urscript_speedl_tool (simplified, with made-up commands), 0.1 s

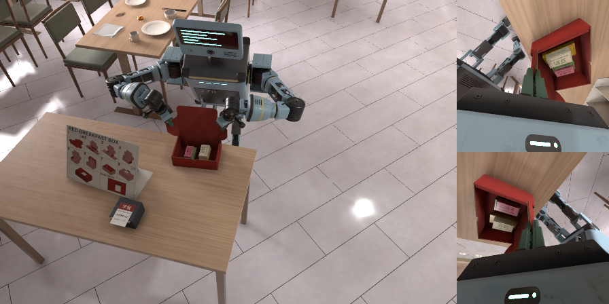R -311 1217 1259, 26 95 16, -51 -1 86, 2. L -28 1217 1220, -21 95 23, -75 -1 -66, 2. Base. Camera 1410, 0 76 66, 100 0 0

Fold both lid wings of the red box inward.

right: speedl(in_tool([-0.005, -0.073, 0.001, -0.58, -0.02, -1.64]), a=5)
right: rq_move(254)
left: speedl(in_tool([-0.006, 0.072, 0.003, 0.55, 0.01, 1.65]), a=5)
left: rq_move(255)
set_base([0.000, 0.000, 0.00])
